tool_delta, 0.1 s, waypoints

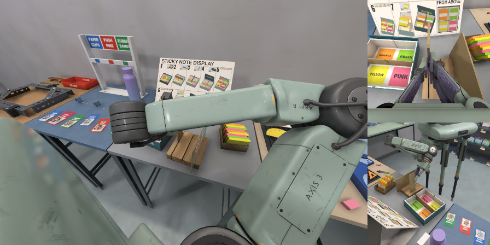R -26 297 353, 29 62 73, 93 0 -37, 2. Base. Camera 443, 0 64 77, 100 0 0

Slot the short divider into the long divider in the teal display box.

R541500467500499476498 B500500500
